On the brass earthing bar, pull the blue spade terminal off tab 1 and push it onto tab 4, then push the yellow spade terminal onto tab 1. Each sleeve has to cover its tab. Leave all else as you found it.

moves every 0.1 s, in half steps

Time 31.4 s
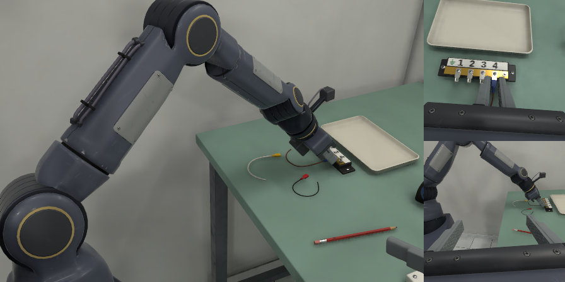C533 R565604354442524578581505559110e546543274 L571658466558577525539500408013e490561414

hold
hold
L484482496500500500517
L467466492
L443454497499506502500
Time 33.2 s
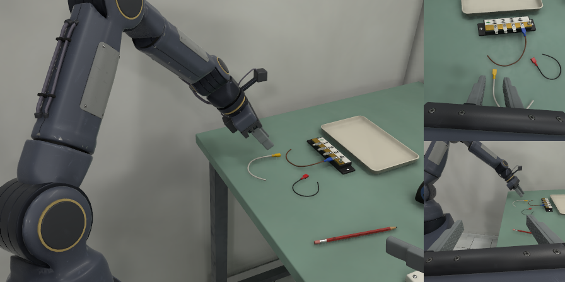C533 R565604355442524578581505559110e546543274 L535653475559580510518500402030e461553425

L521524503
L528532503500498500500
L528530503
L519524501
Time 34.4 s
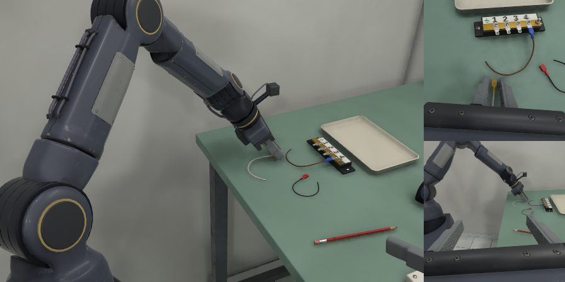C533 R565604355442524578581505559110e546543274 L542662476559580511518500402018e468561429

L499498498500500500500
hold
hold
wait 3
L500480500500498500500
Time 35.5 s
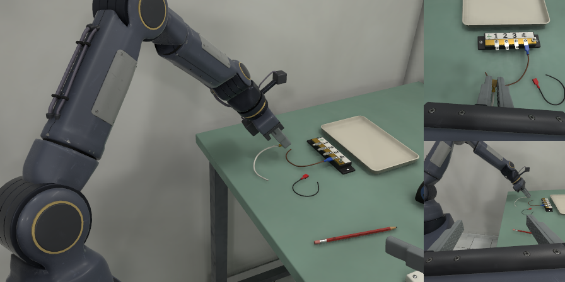C533 R565604355442524578581505559110e546543274 L547653477558579517528500404009e472556423

L568514507501476498500
L553526511501484498500
L534522512
L521510509
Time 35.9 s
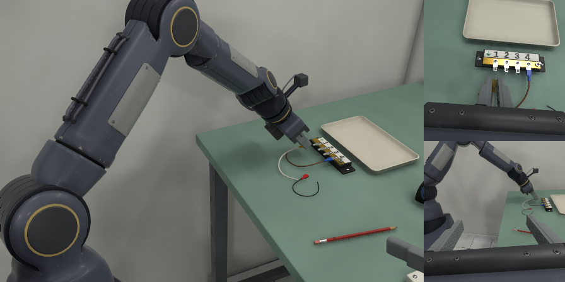C533 R565604355442524578581505559110e546543274 L559657479557579524539500408009e483561421

L516504506
hold
hold
hold
L500498500
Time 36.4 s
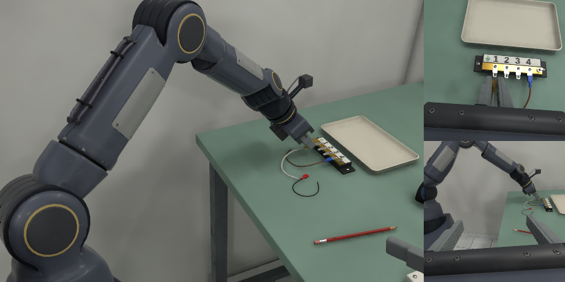C533 R565604354442524578581505559110e546543274 L561658480557579524539500408009e485563421

L502498501
L504500501
L506498500
L509498502
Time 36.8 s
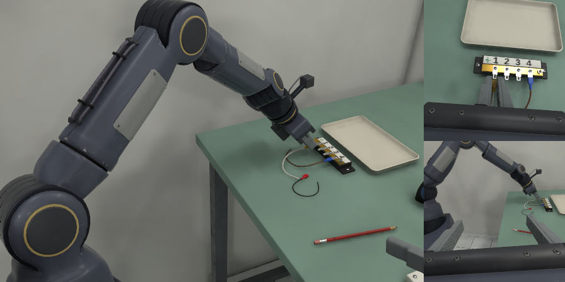C533 R565604355442524578581505559110e546543274 L562658480557579524539500408009e486564421

L509496504
L511498503
L514496505
L514496505
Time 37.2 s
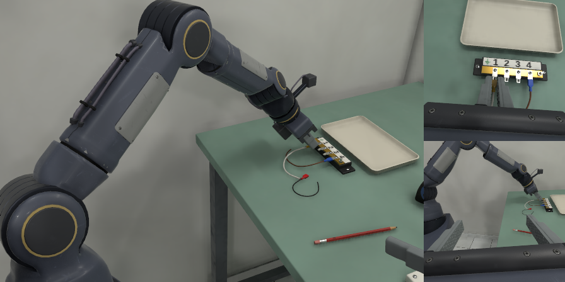C533 R565603354442524578581505559110e546543274 L563658480556580523539500408009e488565420

hold
hold
L519496507
L525494508
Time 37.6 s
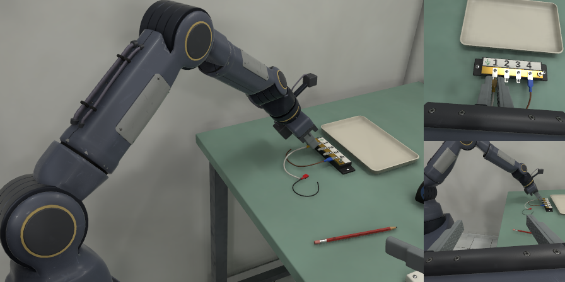C533 R565604354442524578581505559110e546543274 L563658480555580523539500408009e488565420

L527494509
L532494510
L527494509
L523494508
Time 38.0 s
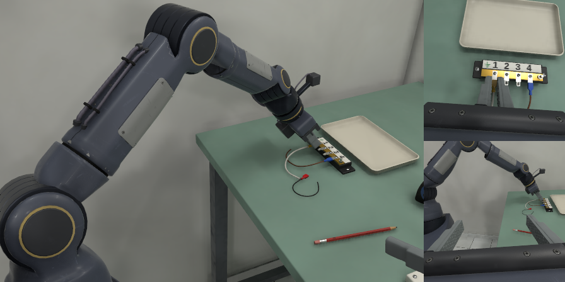C533 R565603354442524578581505559110e546543274 L564658481554581523539500408009e490566419

L516494504
L507496502
L499496498
L493496496
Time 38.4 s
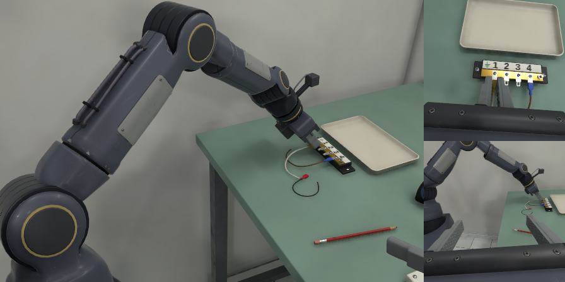C533 R566604355442524578581505558110e546543274 L564658481556579524539500408009e489565420

hold
hold
L493498496498500501510
L493498496498500501504
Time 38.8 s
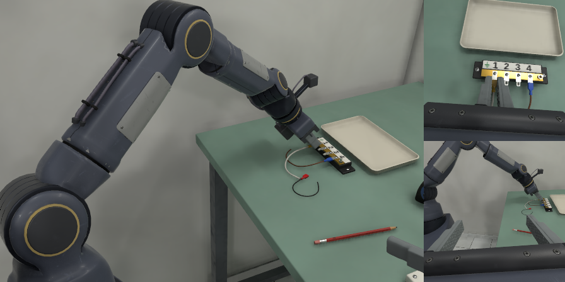C533 R566604355442524578581505559110e546543274 L564658481557578524539500408009e488565420

hold
hold
R499498498
hold
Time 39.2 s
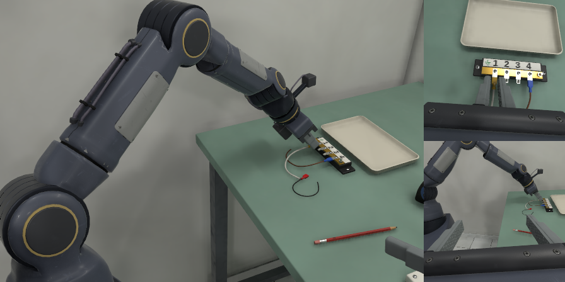C533 R565603354442524578581505559110e546543274 L563658480557579524539500408013e487564420

hold
hold
L498498499
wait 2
L489482497
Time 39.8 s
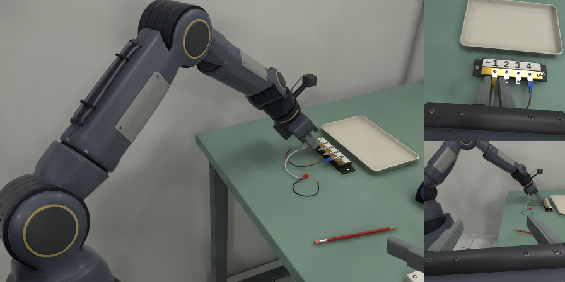C533 R565603354442524578581505559110e546543274 L563658480557579524539500408013e487564420

L479466491500500500540
L465446485500500500540
L453436479500500500540
L444430476500500500540
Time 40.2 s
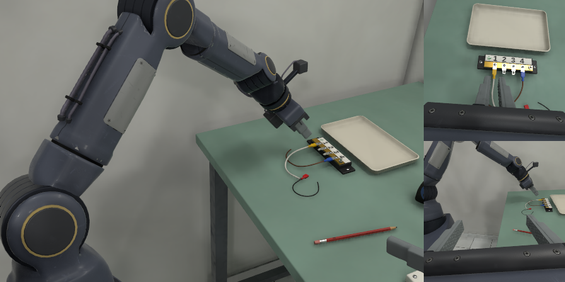C533 R565603354442524578581505559110e546543274 L556646477557579524539500408018e481555417

L444436476500500500540
L454448481500500500535
L465460486
L481480493
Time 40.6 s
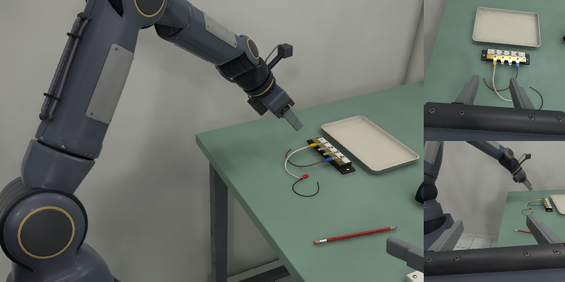C533 R565603354442524578581505559110e546543274 L547637474557579524539500408053e472546411

L493492496
hold
hold
hold
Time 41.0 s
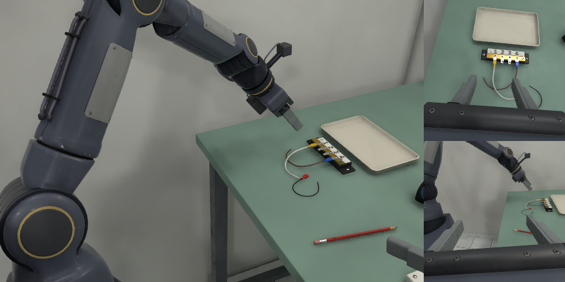C533 R565603355442524578581505559110e546543274 L547637474557579524539500408060e471545411

hold
hold
hold
hold
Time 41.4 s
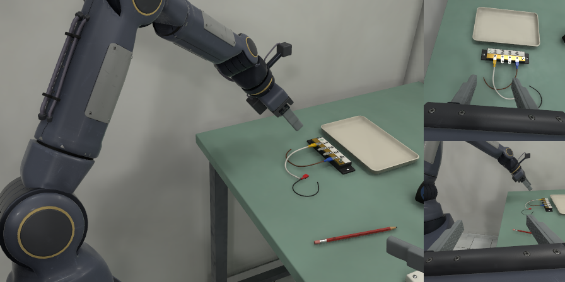C533 R565603354442524578581505559110e546543274 L547637474557579524539500408060e471545411

hold
hold
hold
hold
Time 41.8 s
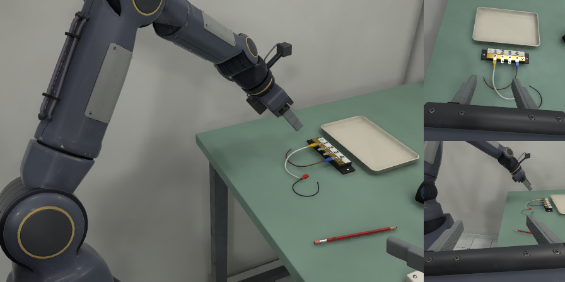C533 R565603354442524578581505559110e546543274 L547637474557579524539500408060e471545411

done
